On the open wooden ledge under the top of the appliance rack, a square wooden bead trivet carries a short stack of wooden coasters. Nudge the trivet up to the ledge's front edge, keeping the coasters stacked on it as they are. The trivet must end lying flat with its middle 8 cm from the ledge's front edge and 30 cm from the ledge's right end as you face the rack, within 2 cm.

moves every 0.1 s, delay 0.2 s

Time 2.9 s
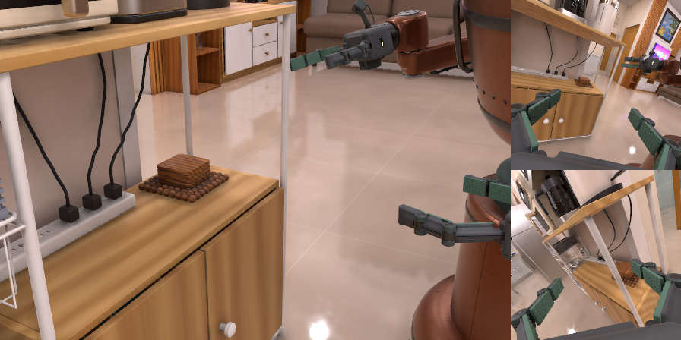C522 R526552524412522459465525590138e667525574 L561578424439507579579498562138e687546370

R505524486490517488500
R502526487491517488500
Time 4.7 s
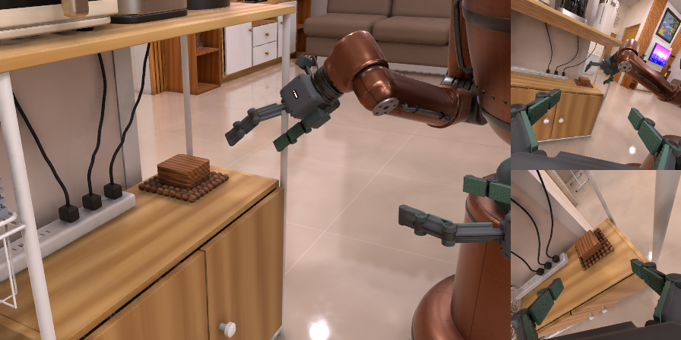C522 R493587504435568534567529569138e602571526 L561578424438507579579498562138e687546370

R449512533508519491500
R451508535507518491500
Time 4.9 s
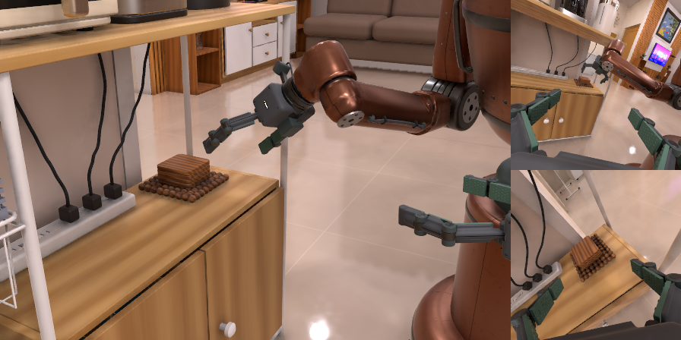C522 R484591509443569545575522562138e590570521 L561578424438507578579498562138e687546370

R453506536507517491500
R459504532506514492500
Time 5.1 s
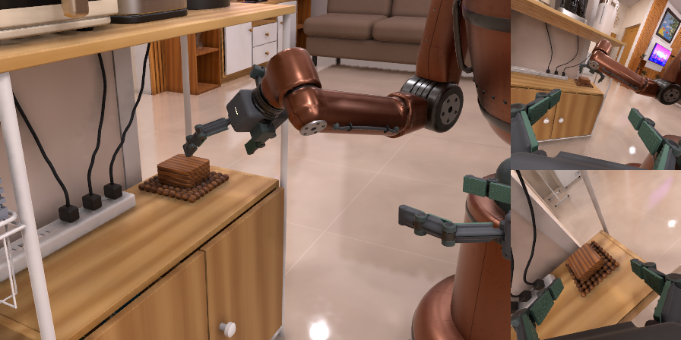C522 R475593514452569554583515554138e578568518 L561578424438507578579498562138e687546370

R466502528506511494500
R475501520504507496500
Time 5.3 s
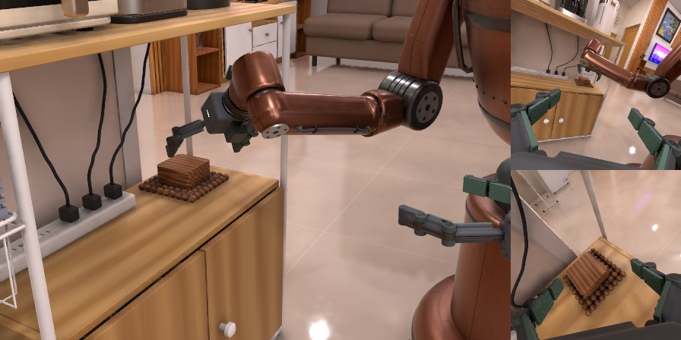C522 R467594520462569562588508546138e567565516 L561578424438507578579498562138e687546370

R483500515503504497500
R490500508502502498500
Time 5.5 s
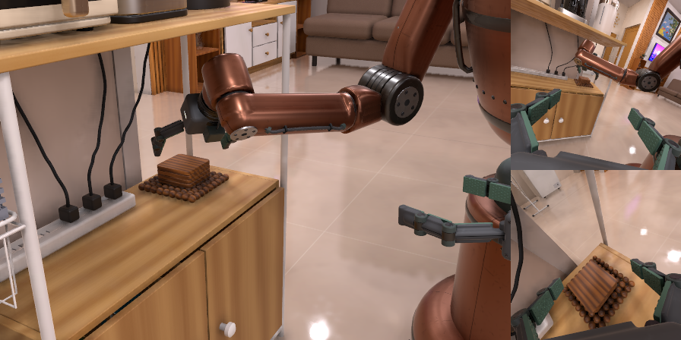C522 R462594524469568566591503540138e560562515 L561578424438507579579498562138e687546370

hold
hold
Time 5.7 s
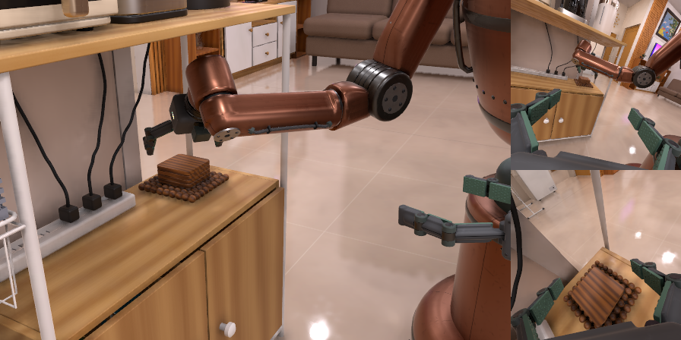C522 R459594527472567568592500538138e557560515 L561578424439507579579498562138e687546370

R500500501
hold
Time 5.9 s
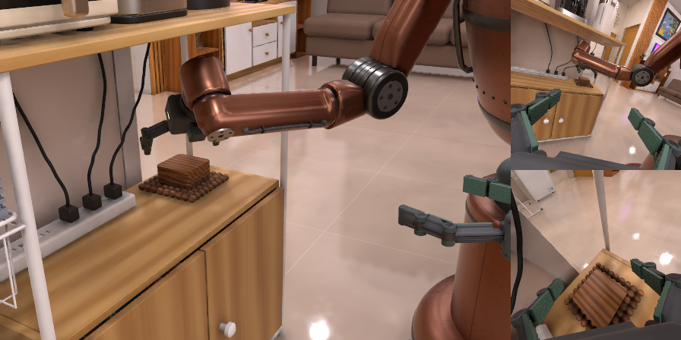C522 R458594527472567569593499538138e557560515 L561578424439507579579498562138e687546370

hold
R499501503500501500500
R498502506499502500500
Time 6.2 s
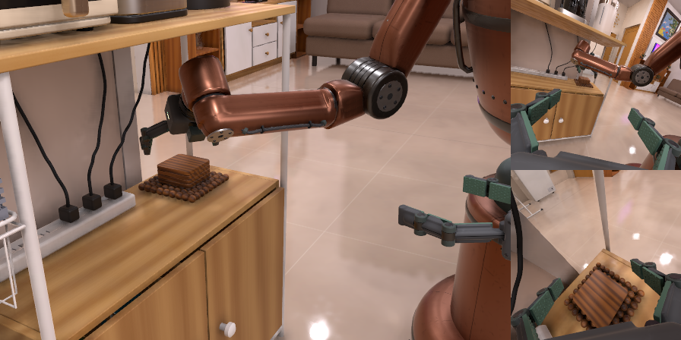C522 R458594527472567569593500538138e557560515 L561578424439507579579498562138e687546370

R496505511497504500500
R495509514495506499500
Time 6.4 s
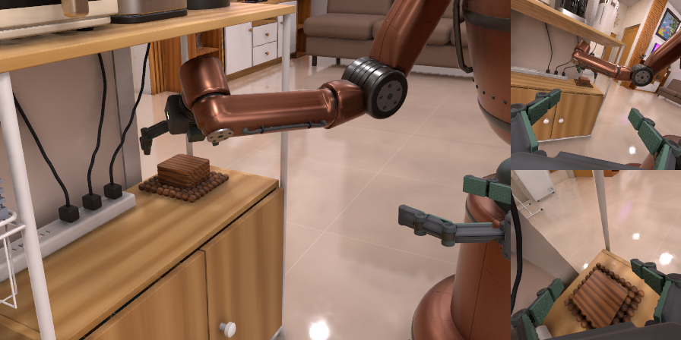C522 R458595528473567569593500537138e557560515 L561578424439507579579498562138e687546370

R495515515491506498500
R495520513487505496500
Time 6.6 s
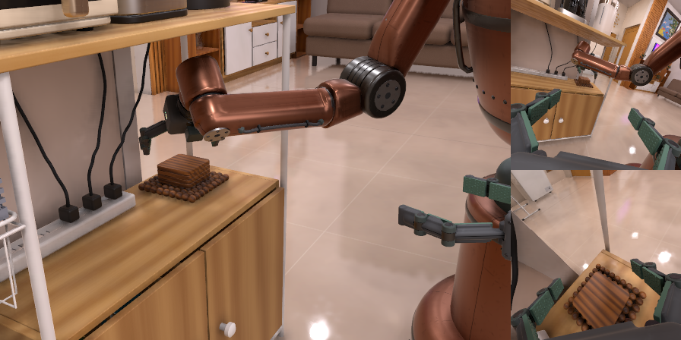C522 R457596530475569568594500534138e555559515 L561578424439507579579498562138e687546370

R497525509484503495500
R498527505483502495500
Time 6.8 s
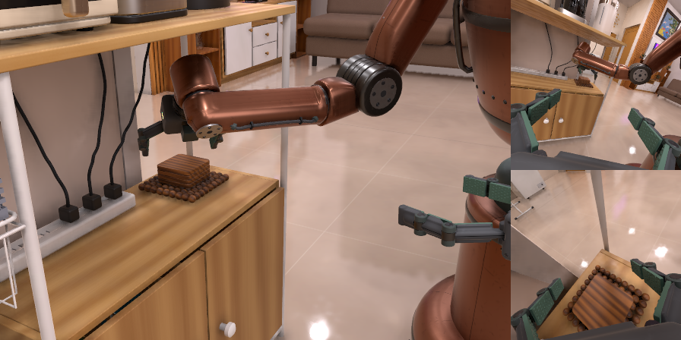C522 R456599533479574564595500531138e554559516 L561578424439507579579498562138e687546370

R500526502483501495500
R500523500485500496500
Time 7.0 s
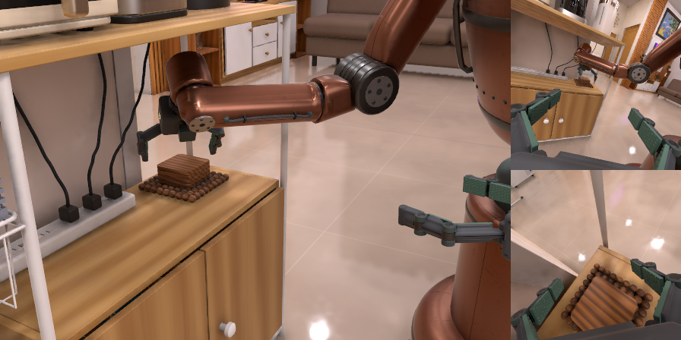C522 R456604534482580557596500529138e553558516 L561578424439507579579498562138e687546370

R500518498488500497500
R501513496491500497500
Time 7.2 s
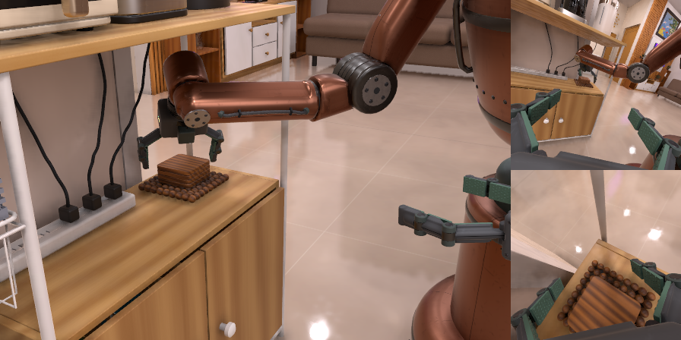C522 R456608534485586549596500529138e552558517 L561578424439507579579498562138e687546370

R502508494494500498500
R504504491
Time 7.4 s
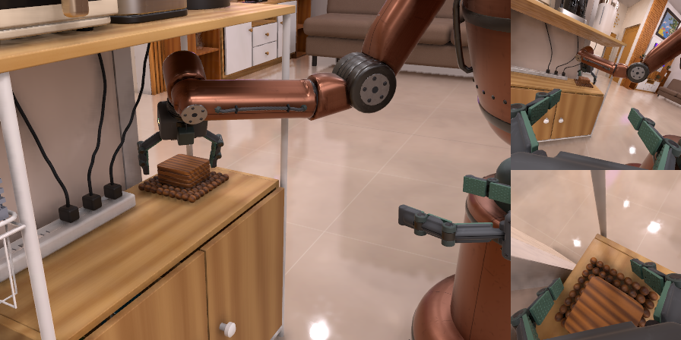C522 R456611534486589544596500529138e552558517 L561578424439507579579498562138e687546370

R506501489
R509500486499500500500
